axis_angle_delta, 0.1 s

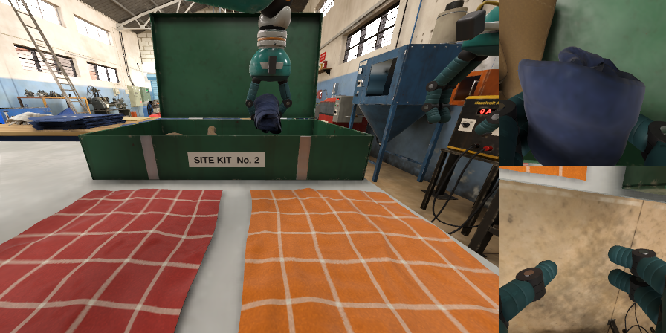R 480 -339 146, 18 1 -98, 97 18 18, 44, tips 0 -31 146, 12 30 146, -12 30 147. L 647 -43 131, 15 1 -99, 1 -100 -1, 17, tips 0 17 146, 12 -17 147, -12 -17 147. Base. Head 0 20. Camera 186 0 171, 94 0 -34, 0 -100 0

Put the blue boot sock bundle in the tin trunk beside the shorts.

right gripper: 4.4; thumb: 0.0 0.0 0.0; index: 0.0 0.1 0.0; middle: 0.0 0.0 0.0
left position: 0.0 0.0 -0.5; gripper: 1.4; thumb: 0.0 -0.1 0.0; index: 0.0 0.1 0.0; middle: 0.0 0.2 -0.1
base: 0.0 0.0 0.0
head: 0.1 0.1
